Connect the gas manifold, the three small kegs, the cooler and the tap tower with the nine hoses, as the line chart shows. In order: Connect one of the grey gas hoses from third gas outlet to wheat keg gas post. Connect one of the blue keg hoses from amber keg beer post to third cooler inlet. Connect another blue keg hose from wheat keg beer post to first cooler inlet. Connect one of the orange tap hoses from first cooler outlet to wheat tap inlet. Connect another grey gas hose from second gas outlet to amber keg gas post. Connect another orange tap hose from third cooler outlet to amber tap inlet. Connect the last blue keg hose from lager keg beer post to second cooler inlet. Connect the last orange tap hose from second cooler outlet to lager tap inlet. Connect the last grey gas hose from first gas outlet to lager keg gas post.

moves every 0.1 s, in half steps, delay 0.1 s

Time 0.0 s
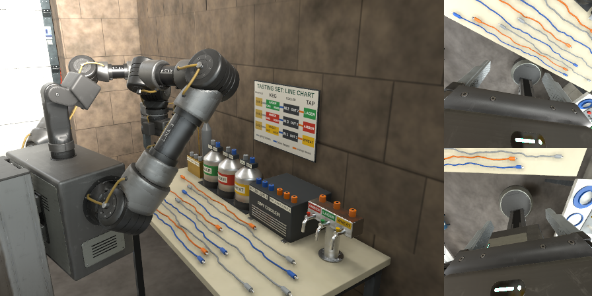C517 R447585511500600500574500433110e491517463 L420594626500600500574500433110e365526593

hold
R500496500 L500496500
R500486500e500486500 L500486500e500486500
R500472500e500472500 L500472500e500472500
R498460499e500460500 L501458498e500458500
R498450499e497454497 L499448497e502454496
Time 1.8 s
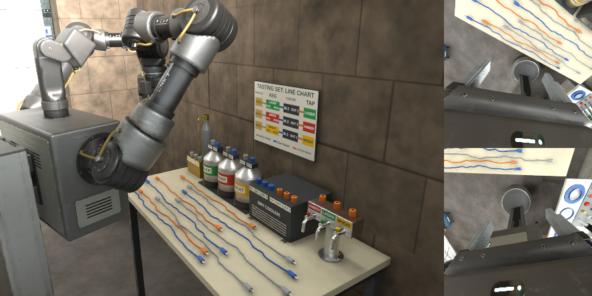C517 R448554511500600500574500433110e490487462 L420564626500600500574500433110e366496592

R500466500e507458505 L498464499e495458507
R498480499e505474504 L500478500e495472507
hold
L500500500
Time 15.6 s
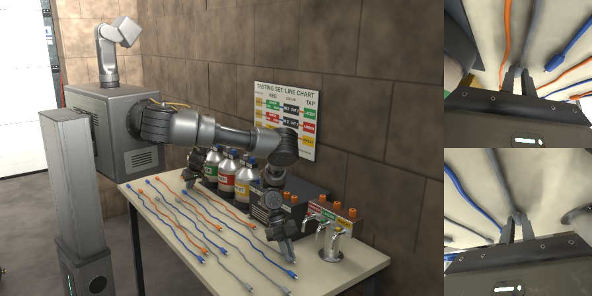C517 R554685525528587460583499555015e542578517 L448685689474587541417501444015e426582664

R483420519526514500500 L492420508490484478500
R475410529530518500500 L483410519488480471500
R467412538534522501500 L474412526485480468500
R463414543534522501500e507444442 L469414533483480467500
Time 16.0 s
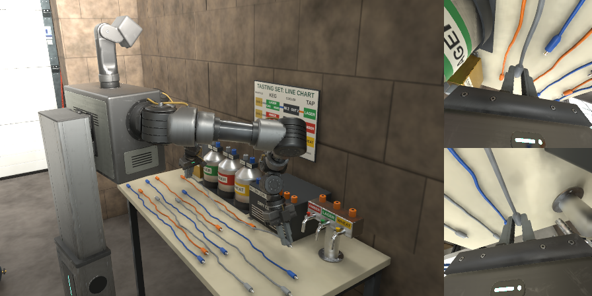C517 R551670530525593473588489545015e545567506 L447670691484593533424510436015e415569676

R463416543536522502500e501448446 L468416534483480467500
R462416545537522500500e499450450 L468416534486478466500e373440549
R463418543537522500500e498454454 L468416536486478466500
R464416546537520500500 L472414536486478466500
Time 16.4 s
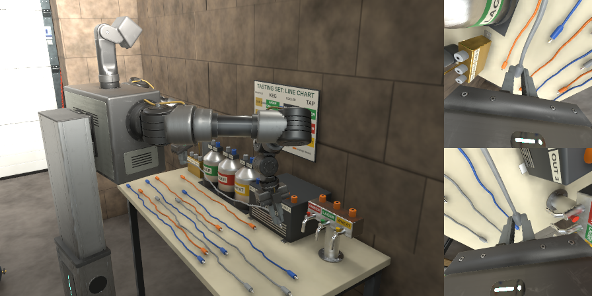C517 R543653539522597494594480527015e546557495 L440653698502597523437519424015e390557689

R467418547536520502500 L475416539485480468500
R479416561534522501500 L490418546485480468500
R493418573533522503500 L504420554484478470500
R507422587533522503500 L521422563484478470500
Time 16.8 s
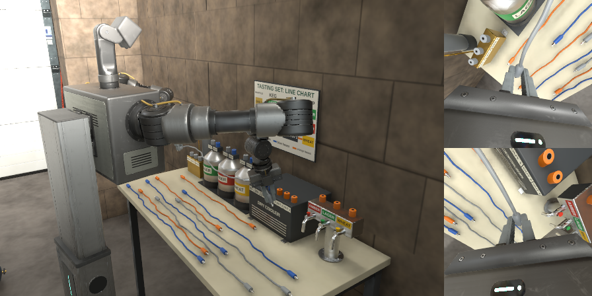C517 R538636549523596514597476508015e545549488 L437636706522597515454523414015e367549692

R516424596533522503500 L534422570482478471500
R522424598533522503500 L540422571484478472500e490480498
R522420598533522503500 L541422573484478472500
R522420598533524503500 L539420573484478472500
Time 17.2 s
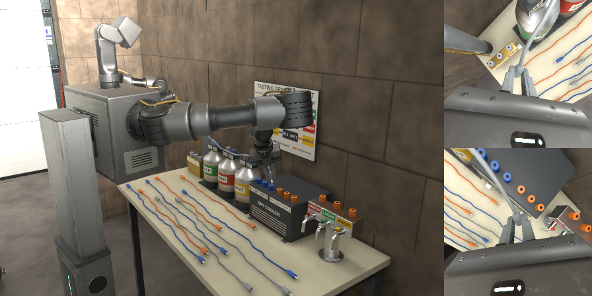C517 R541621568524592532597479488015e545543491 L443621719539592508472520406015e360546692

R519422599533522503500e498472530 L538426570484478472500
R512432602531522504500 L536442560485478474500
R500448604528520505500 L532470548488480478500
R484470610524518506500 L530506528489482480500
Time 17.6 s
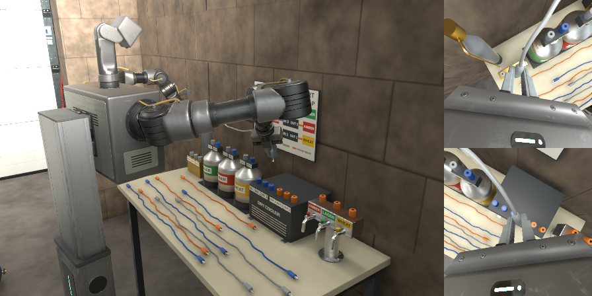C517 R544606590528583548594487467015e544537501 L451607733555583505491512401015e363545692

R471488611520516504500 L525538513489482485500
R459498613518516503500e487498609 L521558502488484486500
R455502613516514504500 L518564499488484486500
R454502615516514504500 L517566496490486487500
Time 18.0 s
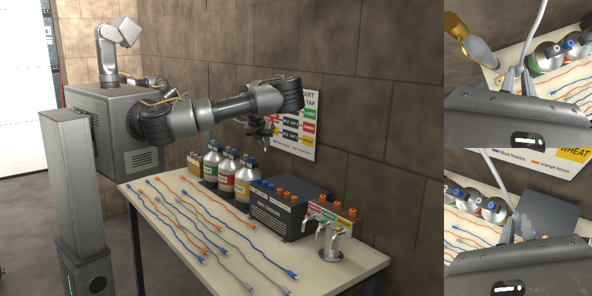C517 R538604610531578554590494457015e543537516 L456615735561579505502505400015e364551692

R455502613516514504500 L518564494490486487500
R456504612516516504500 L520564493490486487500
R457504608516514504500e458512600 L520564493490486487500
R461510594518512499500 L516562492496488483500
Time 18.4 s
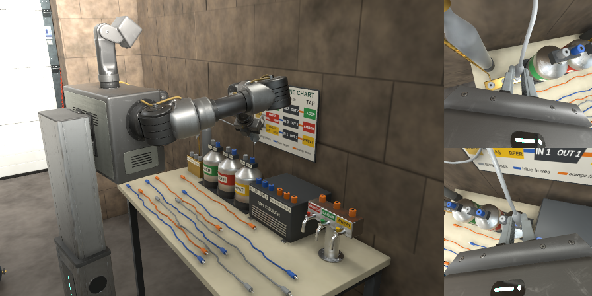C517 R529605633534574558585502448015e537539538 L459628734567574506512497401015e363561692

R466518572519510491500 L511556489500490478500e476552494
R473528543523508481500 L504548484507492473500
R479532519523504475500 L501538481512496470500
R487528505520502478500 L498528484513496473500
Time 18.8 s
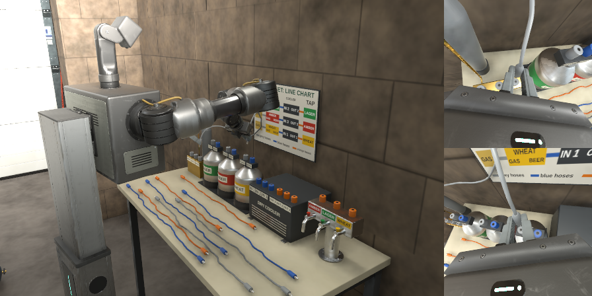C517 R523609646543563565582503443015e530544553 L461640732577563511518496402015e360572691

R491518501513502484500 L498516488510498480500
L499508493
R497504501502500496500 L499504497502500496500
hold
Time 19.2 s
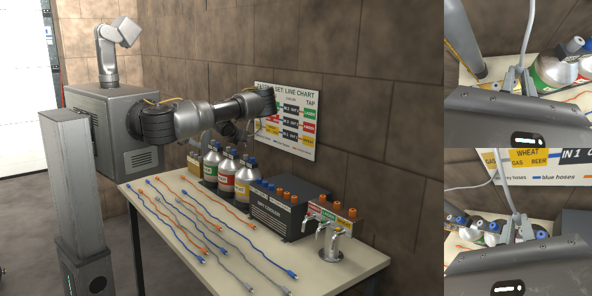C517 R521612647549553569581500442015e529550555 L461643730583553516519500402015e354579689

hold
L501498498
hold
hold
L501498498
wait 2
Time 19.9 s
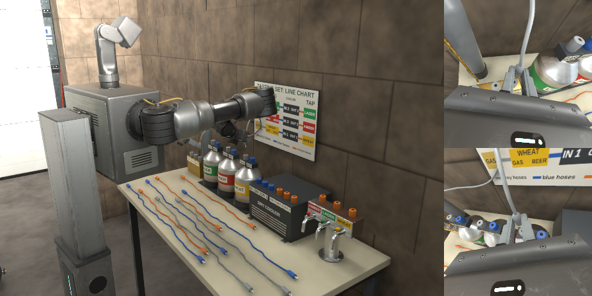C517 R521613647549553569582500442015e529551556 L461643730583553516519500402015e354579689

hold
R499518497e499506502 L500518500
R500536496e502518501 L499538497
R500548496e503528499 L499550497
R503546499e503528499 L500546500
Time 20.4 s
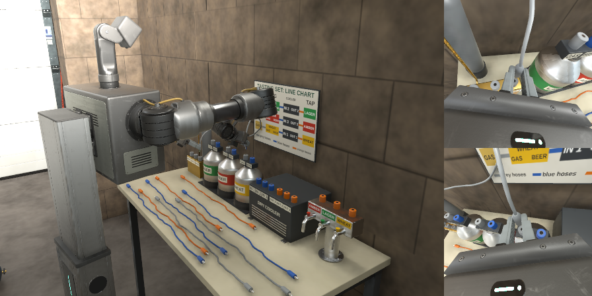C517 R521616646549553569582500442015e529552556 L461646729583553515518500402015e355581688

R501542498e500522500 L501542498
R498538499 L501538498
R501536498 L498536499
R501540498 L498540499
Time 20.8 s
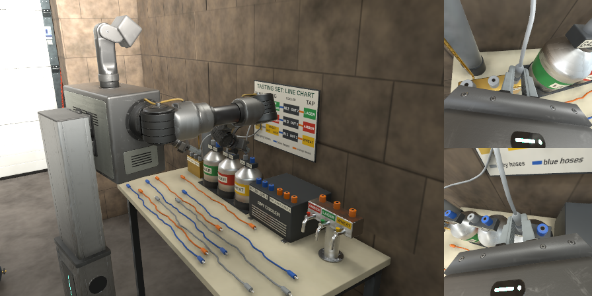C517 R521623646549552570581500442015e529556556 L461653730584552516519500402015e357586687

R501536498 L498536499
R502528501 L500532500498500506500
R502510501 L500510500
R502496501 L500498500
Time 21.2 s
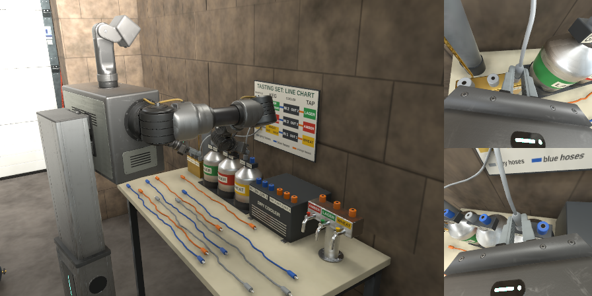C517 R521625646550550571581500442015e529558556 L461655729585550516519501402015e358588686

R502494501 L500494500
hold
R501494498
hold
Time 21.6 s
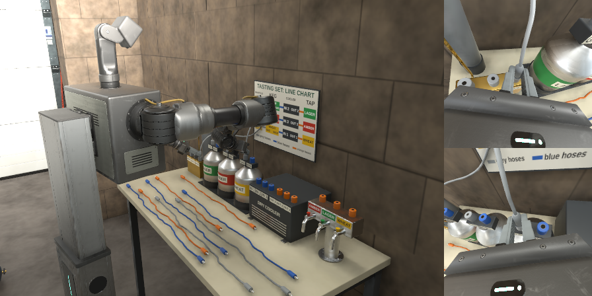C517 R521625646549554569582500442015e529558555 L461655730583553516519500402015e358587687

hold
R501494498501500498512 L498494499500500500512
Re498492504
hold
hold
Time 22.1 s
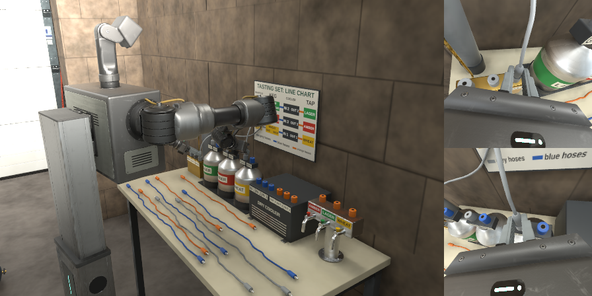C517 R521625646549554569582500442016e529558555 L461654730583553516519500402025e357586687

R499502497500500500500
hold
R496498494 L494498498501500503500
R488490482496498500500 L482490492503502503500
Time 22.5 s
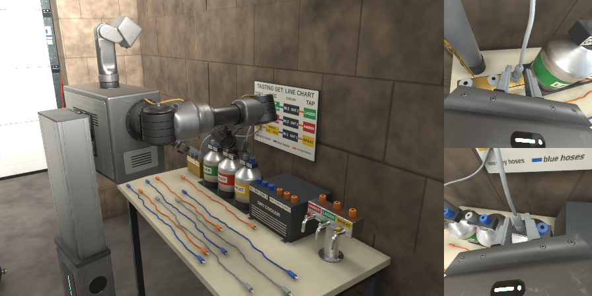C517 R521624646549553569582500442027e529557555 L461654730583553516519500402027e357586687

R480484459491494501500e512508477 L467482486503506508500
R478486434482490501500e519502469 L454480474506510516500
R485500411476486501500 L460488462510514524500
R497516397470482500500 L471500449512518529500
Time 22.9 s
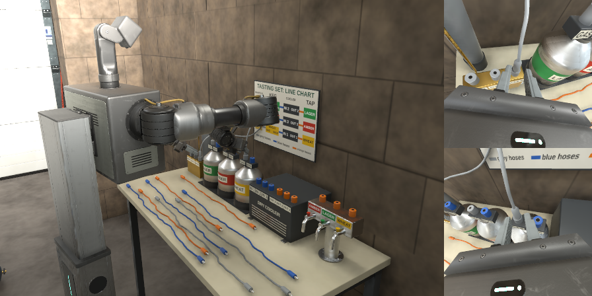C517 R518622639546557568584497445027e531558552 L455652727581557514515503401027e352582688

R508530388465480501500 L481512442513520531500
R511538385462480502500 L485516442513522531500e511468509
R512538384462480502500 L485518442514522534500
R511538381462480502500e527474435 L485518442514522534500
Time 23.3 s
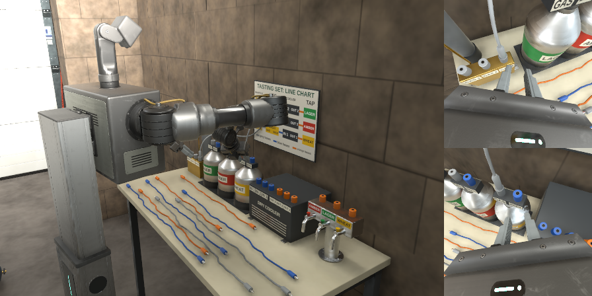C517 R518626618538571559590487459027e538555540 L451653717570571510501514401027e350575689

R511538381463480500500e521472439 L485516442514520534500
R511538381463480500500 L485516442514520534500
R514540382462478502500 L487516443514520534500
R519542382461478501500 L489518443514522534500
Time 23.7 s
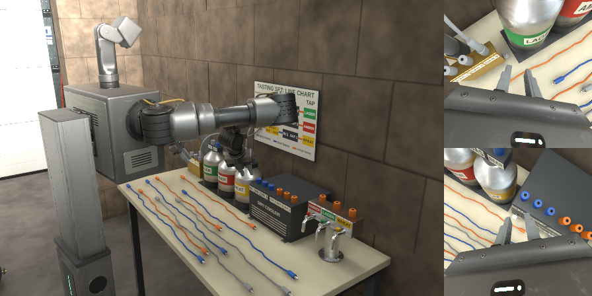C517 R520635592530585543595478478027e543551524 L447657704551586510480522404027e357570691

R524544384462480502500 L494516446514522534500
R532546388462480502500 L498518447514520534500
R537548390462480502500e509510437 L501518451514520534500
R538548392462480502500e505510446 L503518451512520533500e592488493
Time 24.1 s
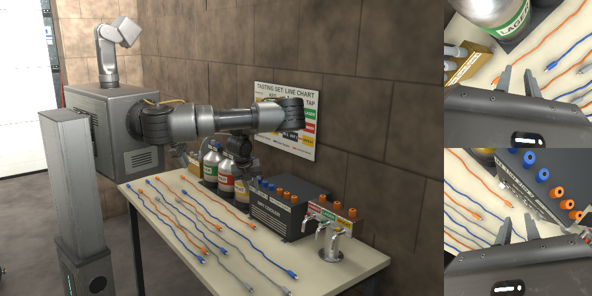C517 R525642572525593526597475496027e545553513 L446660695534593512464525410027e366569691

R540548393463480500500e505512452 L502516453514520534500
R540548393463480500500e502514458 L502518453514520534500
R541548391463480500500e502518460 L502518453514520534500
R541546391462480502500e499520465 L502516453514520534500
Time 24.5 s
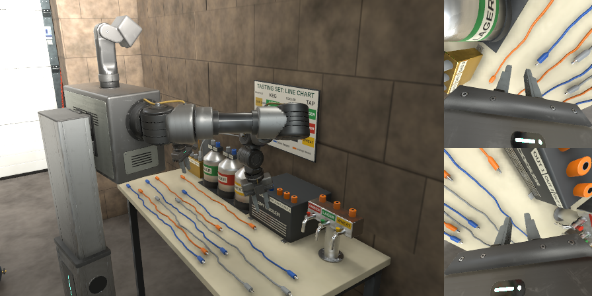C517 R534653549522598503596478518027e546556500 L446664684512598518444522420027e390567688

R540546393464480502500e497520471 L502516453514520534500
R542544394465478501500e497518475 L502514453514522534500e611496451
R539546395465478501500e498520484 L502514453514522534500e619486439
R539548397463480500500 L501516457514520534500e615488431
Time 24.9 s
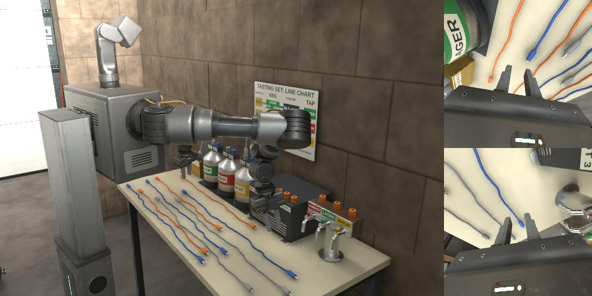C517 R542662527522596482592486536027e546560495 L447667675493596527429515431027e411566679

R535550411463480500500 L500526463515520532500e602506428
R526556433466480499500 L500538474513518531500e585532427
R514552460472484499500 L497544486511516526500
R505542483478488500500 L498540495508512518500
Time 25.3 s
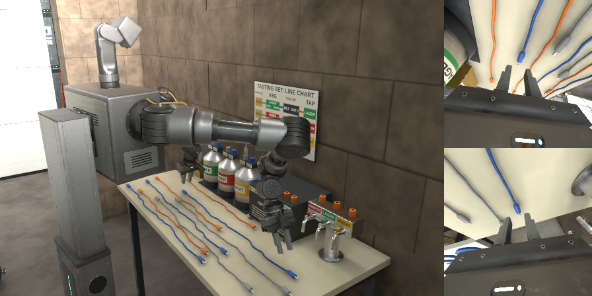C517 R548673511525590463586496551027e545568500 L447673668477590538419504442027e428571665

R502526496487494499500 L497526501504506510500
L498512499502502505500
hold
L498500499
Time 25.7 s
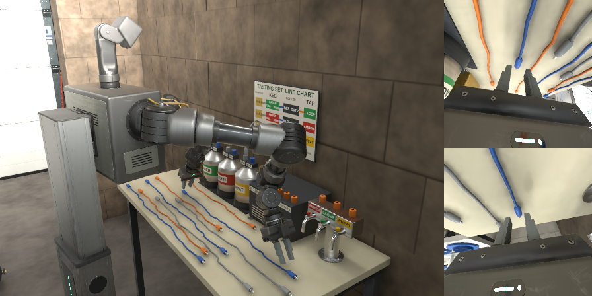C517 R549678510527586457584500554027e545571504 L447677668473587541416500445027e431574661

hold
hold
hold
L499502502
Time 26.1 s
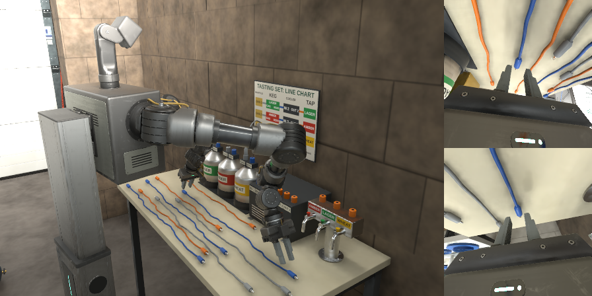C517 R548678510527586458584500554027e545571504 L447677668473587542416500446027e431574661

hold
hold
hold
R506516490500498500500 L492516510
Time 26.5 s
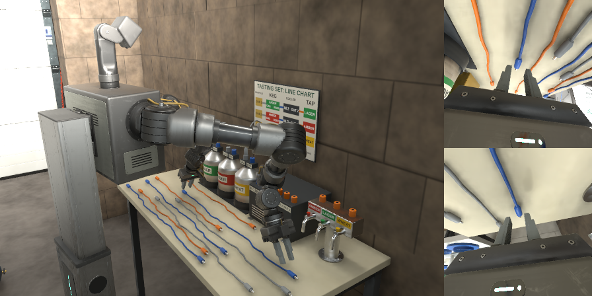C517 R548678510527586458584500554027e545571504 L447678668473587542416500446027e431575661

R512532481 L486532518
R514540478 L483542521
R514538482 L488538519
R511530485e493528480 L489530515
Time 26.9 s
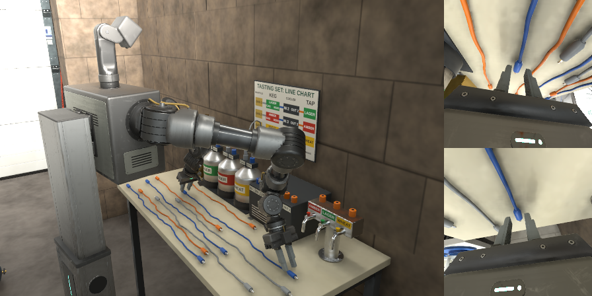C517 R551683507527586458584500555027e544574502 L444684671472587542416500445027e429578662

R506520490e494524478 L493520512
R502510494 L496510505
hold
L500500500
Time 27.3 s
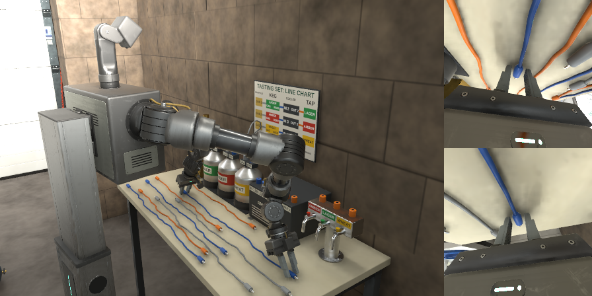C517 R552687505527586458584500555027e543579499 L443687673473587542416500446027e428581662

R500500500500500500473 L500500500500500500473
hold
hold
hold
hold
